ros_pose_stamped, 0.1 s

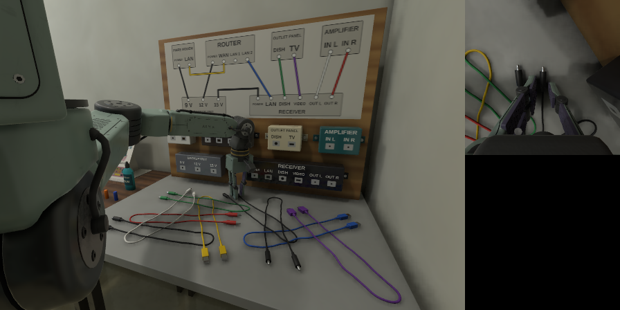R 837 28 801, 8 8 -99, 77 -64 1, 22. Base. Camera 154 -213 1130, 90 35 -25, 35 -94 -2
pose: {position: {x: 0.8366, y: 0.0280, z: 0.8006}, orientation: {x: -0.905, y: -0.422, z: -0.054, w: 0.022}}
gripper: {position: 0.0215}
base: {forward: 0.0000, left: 0.0000, turn_left: 0.000}

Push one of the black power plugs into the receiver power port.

pose: {position: {x: 0.8367, y: 0.0280, z: 0.7986}, orientation: {x: -0.905, y: -0.422, z: -0.054, w: 0.022}}
gripper: {position: 0.0086}
base: {forward: -0.0001, left: 0.0000, turn_left: 0.000}
